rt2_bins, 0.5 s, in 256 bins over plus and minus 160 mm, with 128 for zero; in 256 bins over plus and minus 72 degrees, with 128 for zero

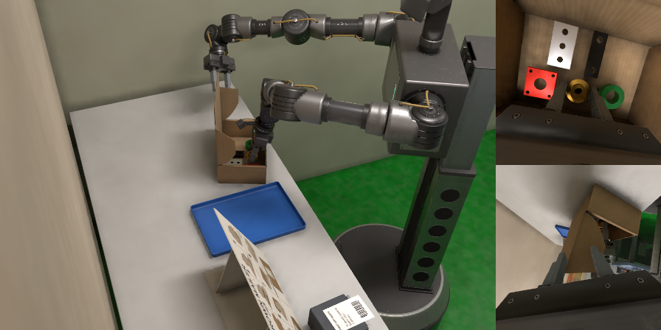R 698 -158 194, -19 81 -56, -75 -49 -45, 46. L 568 -4 30, 29 3 -96, 10 -100 0, 41. Base. Camera 413 1512 1370, 8 -73 -68, -99 -12 1

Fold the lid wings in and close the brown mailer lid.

0 128 128 128 128 128 128 149 129 128 122 128 128 128 134 128 128 128
